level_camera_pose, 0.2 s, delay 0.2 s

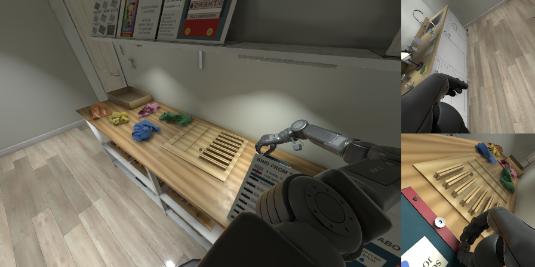R 344 549 514, -4 100 5, -92 -6 38, 13, tips 15 33 125, 23 59 125, 7 62 125, -10 43 56, -22 42 51. L -474 277 -138, 0 100 0, 96 0 -29, 96, tips 15 12 123, 21 -106 124, 4 -106 125, -13 -107 122, -28 -104 102. Base. Head -43 39. Camera 622, 0 62 78, 100 0 0
R586637378496600505408494538013t500500500i500500500m500500500r500500500l500500500 L381569216500600500596500471096t500500500i500500500m500500500r500500500l500500500 B500500500 E500500

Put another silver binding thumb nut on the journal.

R586638378496600504408494538000t500510498i500496499m500494497 E501500
